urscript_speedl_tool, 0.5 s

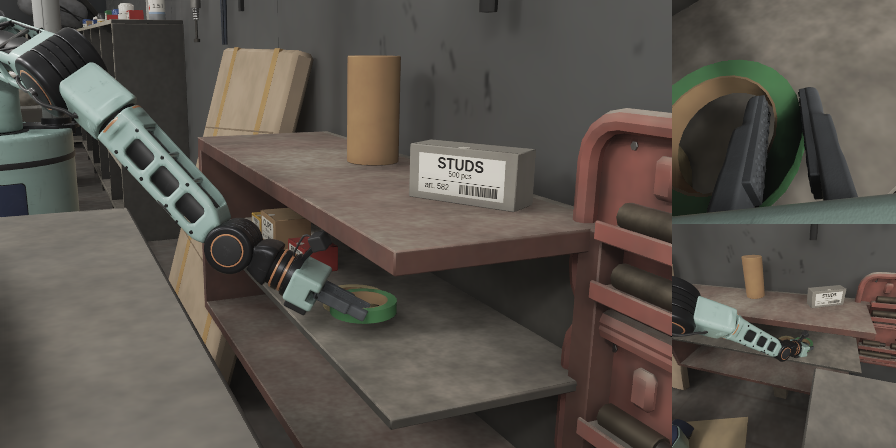R 54 393 1022, 89 42 -16, -18 1 -98, 19. Camera 428, 0 24 97, 100 0 0

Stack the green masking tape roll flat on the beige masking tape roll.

speedl(in_tool([-0.019, -0.133, -0.032, 0.06, -0.01, -0.05]), a=5)
rq_move(255)
